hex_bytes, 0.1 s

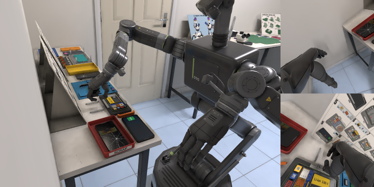R -172 502 804, 1 100 -2, -91 0 -41, 4, tips 17 33 107, 18 61 108, 7 44 74, -10 40 66, -21 39 59. L 180 403 403, 0 100 0, 86 0 52, 96, tips 15 12 123, 21 -106 124, 4 -106 125, -13 -107 122, -28 -104 102. Base. Camera 1341, 3 49 87, 100 -6 0

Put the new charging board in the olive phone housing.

6D87EA7FD8097FE80FF4B800800800800800800800800800800800800800800800800800800800800800000800800800800800800800800800800800800800800800800800800
